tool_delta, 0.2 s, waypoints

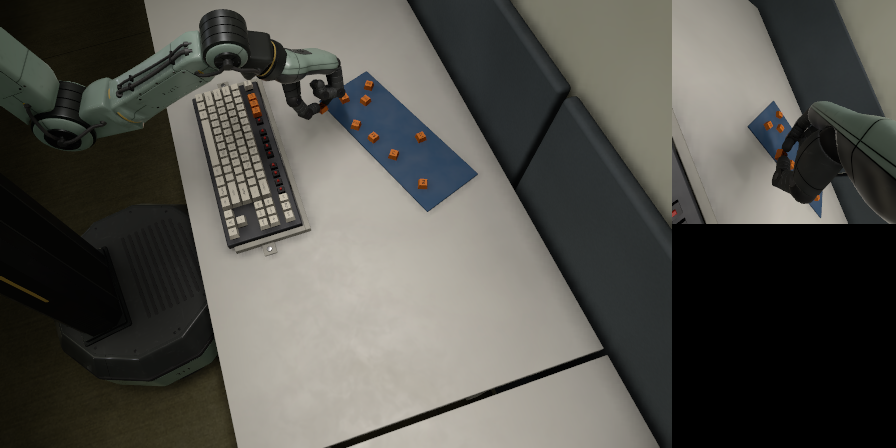R -64 755 620, 25 94 -23, 72 -2 69, 2, tips 22 40 129, 24 69 131, 8 53 78, -13 50 69. Camera 1620, -5 90 44, 100 5 0

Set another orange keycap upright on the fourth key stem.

R543455488510499525499t501505498i500495498m500500500r500500500
